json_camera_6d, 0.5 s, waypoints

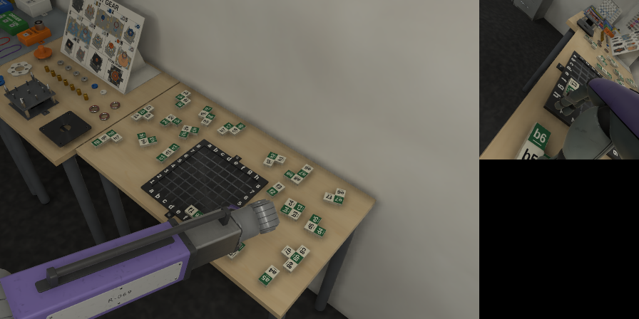R -45 218 1233, -4 66 75, -75 -51 42, 69, tips 15 5 122, 24 89 123, 6 90 123, -9 32 78, -18 32 70. Base. Camera 1907, 2 -67 -74
{"arm": {"position": [-0.045, 0.218, 1.233], "rotation": [-0.661, 0.548, -0.513, -0.750, -0.514, 0.417], "gripper": 0.069, "thumb": [0.015, 0.005, 0.122], "index": [0.024, 0.089, 0.123], "middle": [0.006, 0.090, 0.123], "ring": [-0.009, 0.032, 0.078], "little": [-0.018, 0.032, 0.070]}, "base": [0.000, 0.000, 0.000]}

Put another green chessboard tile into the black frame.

{"arm": {"position": [-0.045, 0.217, 1.234], "rotation": [-0.661, 0.547, -0.514, -0.750, -0.513, 0.418], "gripper": 0.069, "thumb": [0.015, 0.005, 0.123], "index": [0.024, 0.089, 0.123], "middle": [0.006, 0.090, 0.123], "ring": [-0.009, 0.031, 0.077], "little": [-0.018, 0.032, 0.070]}, "base": [-0.014, -0.018, 0.000]}
